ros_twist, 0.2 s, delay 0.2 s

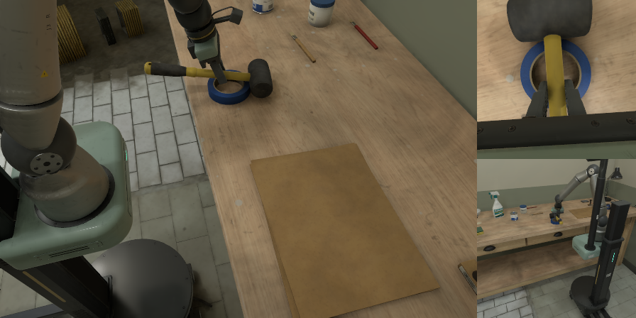R 415 227 933, 28 -5 -96, -18 -98 0, 23. Base. Camera 286 -481 1494, 14 60 -78, 97 -25 -2

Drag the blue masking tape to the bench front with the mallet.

twist: {linear: {x: 0.002, y: -0.003, z: 0.091}, angular: {x: 0.00, y: 0.00, z: 0.00}}
gripper: {position: 0.012}
cmd_vel: {linear: {x: 0.000, y: 0.000}, angular: {z: 0.00}}
